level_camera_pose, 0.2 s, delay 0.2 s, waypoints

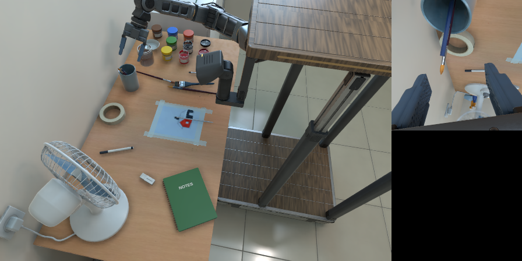R -275 735 866, -35 78 -52, 93 34 -12, 69. Camera 951, 1 84 55, 100 -1 0
R431684467465578448593534488069

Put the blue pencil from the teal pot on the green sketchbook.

R426691476460577450590522462065
